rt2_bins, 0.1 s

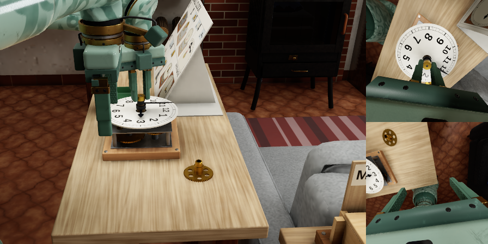R 456 -133 1001, 0 0 -100, 0 -100 0, 110. L 500 152 908, 0 1 -100, 94 35 1, 19. Base. Camera 534 -769 1304, 7 89 -46, 100 -7 1

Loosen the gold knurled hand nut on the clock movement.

0 128 128 128 128 128 128 0 128 128 128 128 128 170 255 128 128 128
